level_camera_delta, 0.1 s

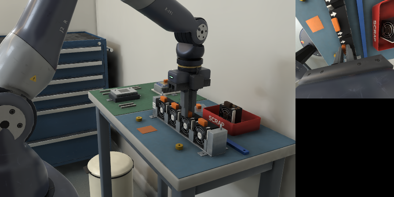R 113 305 782, 0 100 -1, 90 0 44, 11. Base. Camera 382, 0 32 95, 100 0 0

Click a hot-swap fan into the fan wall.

R500498501500500500489 B500500500
